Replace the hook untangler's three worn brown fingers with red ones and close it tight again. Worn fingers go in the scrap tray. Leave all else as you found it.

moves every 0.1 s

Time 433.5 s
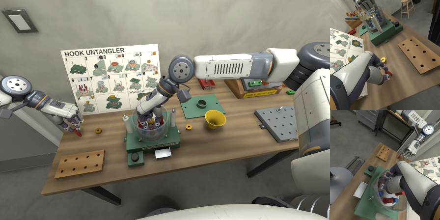C548 R488599318503598483401500484003t515534625i516559626m506544574r490540566l478539559e591545323 L406618328503599483401500484003t515467625i516442626m506456574r490460566l479461560e365567256 E490549

Rt502515494i503485494m500500497r500500497l501500497 Lt502484494i503515493r500500497l501500497
Rt502517493i503484493m500500497 Li503515493m500500497
R500499500t502517494i503483493m500500497r500500497l501500497 L501491500t501482494i502517493m500500497r500500497l501499497
R500498500m500500497r500500497 L503474499t501483495m500500497r500500497
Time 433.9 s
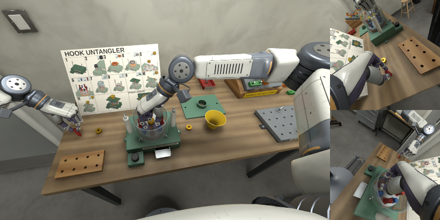C548 R488599318503598483401500484001t515535624i517558625m506544570r490540562l479539556e591545323 L407616327503598483401500484001t515466624i516443625m506456570r490460562l479460556e366567256 E490549

R500495500i502484494m500500497l500500498 L509459499m500500497l500500498
R501492500m500500497r500500497l500500498 L518452498m500500497r500500497l500500498
R501483500 L529452497e501485507
R501470501502501500500m500500497r500501497l500501498 L538456496m500500497r500499497l500499498e502484509
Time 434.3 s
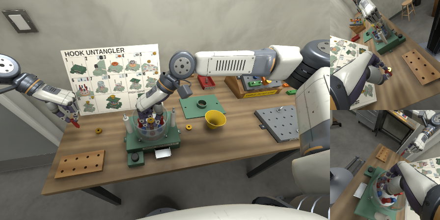C548 R488594318503598483401500484001t515535624i516558625m507544567r490540559l479539554e591544323 L415598327502599483401500484001t515466624i516443625m506456567r490460559l479460554e365562257 E490549

R506460507504502500500 L545461495
R515457517506503500500 L549466494m500500497l500499498
R524465528507503500500m500501497r500501498l500501499e520484486 L551471494
R532479538508504500500 L553475494m500499498r500499499
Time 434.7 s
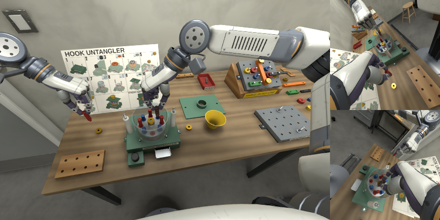C548 R495579326502600491401501488001t515535624i516558625m507545564r490541557l478541552e596537319 L434585324502599483401499484001t515465624i516443625m506456564r490459557l478459552e368558264 E490549

R536494543509504500500 L555477494499500500500
R537503545509504500500r499501499l500501499 L555479494
R537509545508504500500 L556481494t502484494r499499499l500499499e518488529
R537513544508504499500 L556484494e520487529
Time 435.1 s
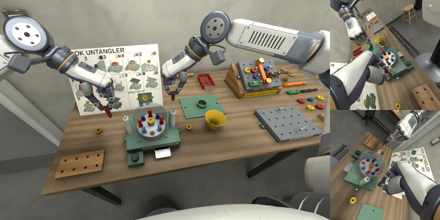C548 R509580344502600503400502494001t515535624i516558625m507545563r490542556l478542551e605539313 L456577322502598482401499484002t515465624i516442625m506455563r490458556l478458551e374554275 E490549

R536517542509504499500 L557488493e524487530
R535518542509504500500e514510490 L558492493
R535519542509504500500e512509491 L556501494500500500500
R535518543509504500500 L553512495
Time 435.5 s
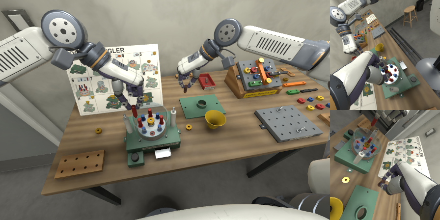C548 R524587362503599515400503500001t515535624i516558625m507545563r490542556l478542551e611543309 L479575319501598482401498484002t515465624i516443625m506455563r490458556l478458551e384549287 E490549

R535521542509504500500 L542529495
R535520542509504500500 L525542497500499500500
R534519542509504499500 L509546499
R534519542509504499500 L502539499
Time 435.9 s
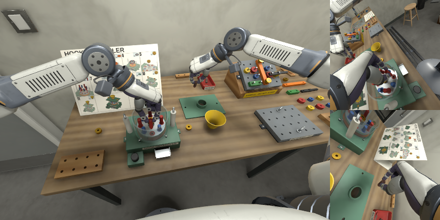C548 R538595379504597526400503505001t515535624i516558625m507545563r490542556l478542551e614548307 L488590318501598482401498483002t515465624i516443625m506455563r490458556l478458551e390555292 E490549

R534519542509504500500e500508501 L499525500
R535520542509504500500 L500512500
R536520542509504500500 L500503500
R535521541509504500500
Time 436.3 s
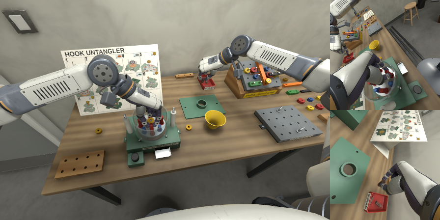C548 R552603396506593537401502511001t515535624i516558625m507545563r490542556l478542551e613552308 L488595318501598482401498483002t515465624i516443625m506455563r490458556l478458551e390559292 E490549

R534520542509504500500
R534520542509504499500
R530517538508504499500
R525514531507503500500e488508510
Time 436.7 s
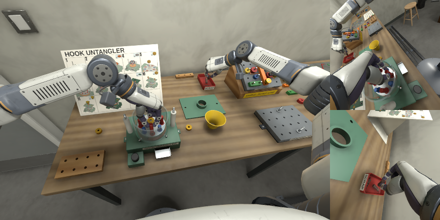C548 R565611412508588546401501516001t515535624i516558625m507545563r490542556l478542551e609559311 L488595318501598482401498483002t515465624i516443625m506455563r490458556l478458551e390559291 E490549

R517510521505502500500e491505507
R509504510e496502503
Re499501501
hold
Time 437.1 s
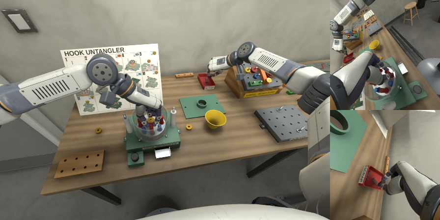C548 R568612417509587549402500517001t515535624i516558625m507545563r490542556l478542551e607560313 L488595318501598482401498483002t515465624i516443625m506455563r490458556l478458551e390559292 E490549

hold
R500509500 L501502500
R500517500 L501504500
R500519500 L501504500
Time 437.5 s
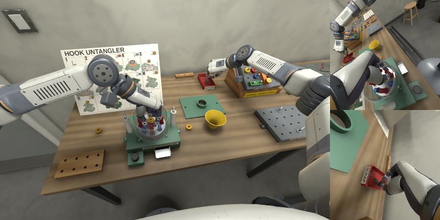C548 R568616417509587549402500518001t515535624i516558625m507545563r490542556l478542551e606561313 L489596318501598482401498483002t515465624i516443625m506455563r490458556l478458551e390559292 E490549

R500513500
hold
R500502500
hold
hold
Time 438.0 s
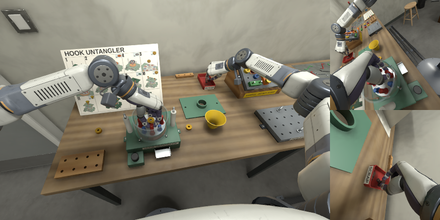C548 R568618417509587549402500518001t515535624i516558625m507545563r490542556l478542551e606563314 L489596318501598482401498483002t515465624i516443625m506455563r490458556l478458551e390559292 E490549

hold
Rt500508497i501491497 L500501500
Rt501500500i500499500 L500504500
Rt500498500i500502500 L500506500
Rt500496500i500504500 L500506500
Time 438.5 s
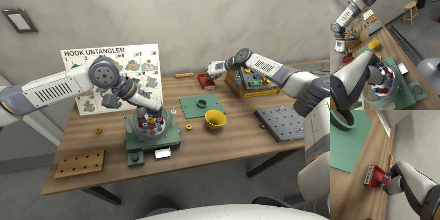C548 R568618417509587549402500518004t515533624i516560626m507545563r490542556l478542551e606563314 L489597318501598482401498483002t515465624i516443625m506455563r490458556l478458551e390560292 E490549

Rt500494500i500506500m500500502r500499502l500499501 L500506500
Ri499506500m500497504r501497503l500500503 L500505500
Rt500497500m500500505r500499506l500499503 L500503500
Rm500498505r500499504l501498506
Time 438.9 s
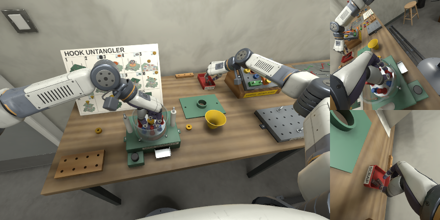C548 R568618417509587549402500518012t515528624i515566625m507543566r490540559l478541553e606563314 L489599318501598482401498483002t515465624i516443625m506455563r490458556l478458551e390561291 E490549

Rm500500507r500500503
Rr500500502l500500503
Rm499501504r500500502l500500502
Rr500500502
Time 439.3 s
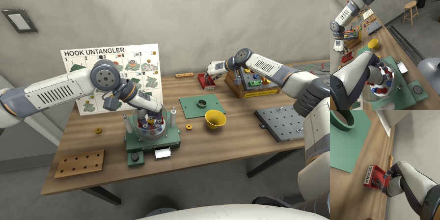C548 R568618417509587549402500518012t515528624i515567625m506543573r490540563l478540558e606563314 L489599318501598482401498483002t515465624i516443625m506455563r490458556l478458551e390561291 E490549

Rm500500501r500500502 Lt501491497i502510497
Rm500500501r500500502 Lt500499500i500501500
Rr500500502l501500501 Lt500502500i500498500
Lt500504500i499496500
Lt500505500i499494500m500500502r500501502l500501501
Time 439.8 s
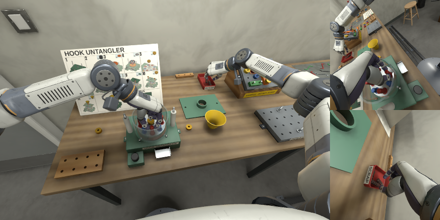C548 R568618417509587549402500518012t515528624i515567625m506543574r490540566l479539560e606563314 L489599318501598482401498483007t515469624i516439626m506455563r490458556l478458551e390561291 E490549

Lt500505500i499494500m500502504r500501504l500501503
Lt500502500i500497500m500501508r500502507l501503504
Lm500501504r500501506l501502505
R499493499499499500500 L500493500t500499500m500500502r500500504l500501502
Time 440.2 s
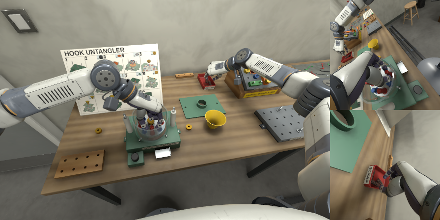C548 R568618417509587549402500517012t515528624i515567625m506543574r490540566l479539560e606563314 L489599318501598482401498483011t515472624i515435626m506456569r490460563l478461556e390561291 E490549

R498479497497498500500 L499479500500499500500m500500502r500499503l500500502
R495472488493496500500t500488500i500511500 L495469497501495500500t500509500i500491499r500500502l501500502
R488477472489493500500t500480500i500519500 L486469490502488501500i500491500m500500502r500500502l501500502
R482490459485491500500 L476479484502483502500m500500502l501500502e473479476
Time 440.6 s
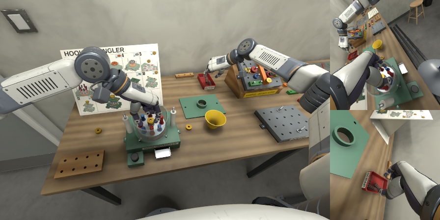C548 R565610409506592540401502510033t515514624i515581626m506543574r490540566l479539560e607559313 L485588316502599484404498473022t515479624i515427625m506456571r490459565l479461558e387556289 E490549

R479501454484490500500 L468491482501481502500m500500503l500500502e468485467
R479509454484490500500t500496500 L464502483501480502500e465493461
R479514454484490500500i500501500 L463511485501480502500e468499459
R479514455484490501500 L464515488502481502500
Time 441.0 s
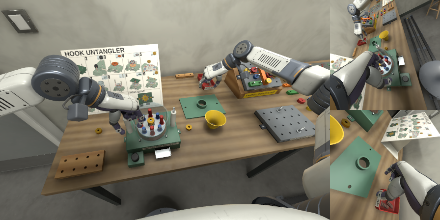C548 R556614390502598520400502496042t515507624i515586625m506543574r490540566l479539560e610557311 L471590310504599487415496448024t515481624i515426626m506456574r490459566l478461559e374552275 E490549

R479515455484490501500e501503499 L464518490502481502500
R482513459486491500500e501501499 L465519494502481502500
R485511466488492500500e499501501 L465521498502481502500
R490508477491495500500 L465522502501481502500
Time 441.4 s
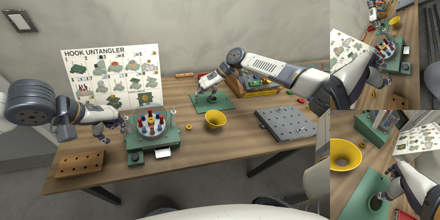C548 R550618374500600503401500484043t515507624i515586625m506543574r490540566l479539560e611558310 L457598308505599491432496427024t515481624i515426626m506456574r490459566l478461559e365554259 E490549

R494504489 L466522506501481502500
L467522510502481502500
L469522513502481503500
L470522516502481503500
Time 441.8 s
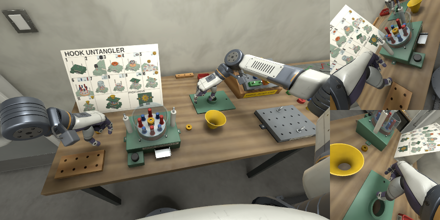C548 R549619372500600500401500484043t515507624i515586625m506543574r490540566l479539560e611559310 L444607312504600494453496412024t515481624i515426626m506456574r490459566l478461559e362557248 E490549

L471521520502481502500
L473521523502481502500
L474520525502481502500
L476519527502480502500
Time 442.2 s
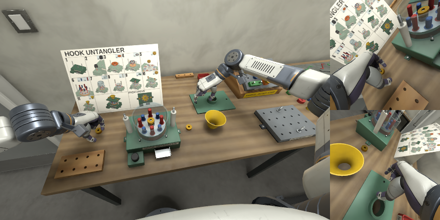C548 R549619372500600500401500484043t515507624i515586625m506543574r490540566l479539560e611559310 L433615321503600497478498402024t515481624i515426626m506456574r490459566l478461560e361560246 E490549

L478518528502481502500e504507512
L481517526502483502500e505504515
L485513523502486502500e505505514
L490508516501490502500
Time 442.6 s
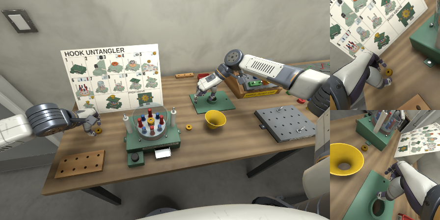C548 R549619372500600500401500484043t515507624i515586625m506543574r490540566l479539560e611559310 L426621331501600500500500400024t515481624i515426626m506456574r490459566l478461560e363563251 E490549

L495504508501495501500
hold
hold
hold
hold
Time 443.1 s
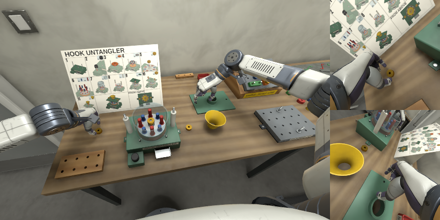C548 R549619372500600500401500484043t515507624i515586625m506543574r490540566l479539560e611559310 L425622333500600500503500400024t515481624i515426626m506456574r490459566l478461560e364564252 E490549

R515494508
R530490516500499500500
R539498521
R537512520
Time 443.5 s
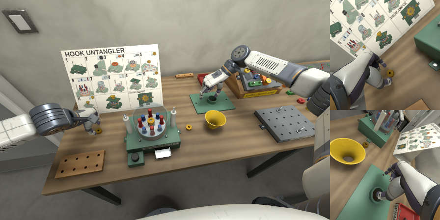C548 R558617378500600500401500483043t515507624i515586625m506543574r490540566l479539560e610559311 L425622333500600500503500400024t515481624i515426626m506456574r490459566l478461560e364564252 E490549

R524521513
R509523506t500505500i500495500
R501516500
R500509499t500505500i500495500
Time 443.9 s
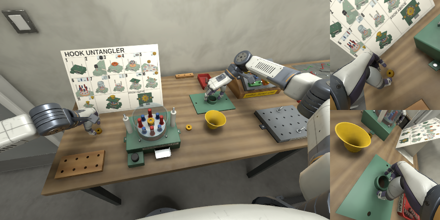C548 R564625381500600500402500483037t515510624i515582625m506543574r490540566l479539560e608563312 L425622332500600500503500400024t515481624i515426626m506456574r490459566l478461560e364564252 E490549

R500502500t500504500i500495500
Rt500504500i500495500
Rt500504500i500495500
Rt500499500i500499500
Rt500511499i501489498m500500499r500500499l500500499
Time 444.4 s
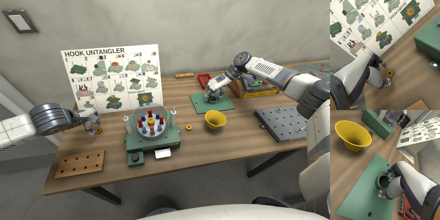C548 R564626381500600500402500483032t515513624i515578626m506543574r490540566l479539560e608563312 L425622333500600500503500400024t515481624i515426626m506456574r490459566l478461560e364564252 E490549

Rt501523496i502477495m500500497r500500497l500500497
Rt503532492i504469491
R500492500m500500497r500500497l501500497
R499477499t502532492i504468491m500500497r500500497l501501498e504487498
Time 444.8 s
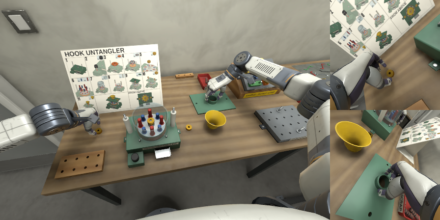C548 R564625380500600500401500483029t515516624i516577625m506544571r490540563l479539556e608563312 L425622332500600500503500400024t515481624i515426626m506456574r490459566l478461560e363564252 E490549

R495461497m500500497l501501498e506481498
R489449493m500500497r500500497l500500498e508477495
R482447487
R475449483m500500497r500501497l500500498
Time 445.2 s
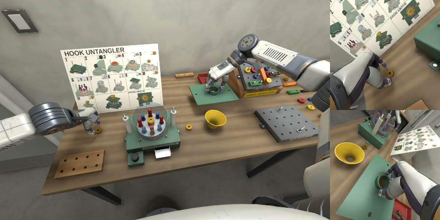C548 R559605377500600500401500483029t515516624i514576625m506544567r490540560l479540554e611554310 L425621332500600500503500400024t515481624i515426626m506456574r490459566l478461560e363563252 E490549

R470455479 L500500500
R465460476m500500497r500501498l500501498
R462465474e503486496
R459468472e500485499
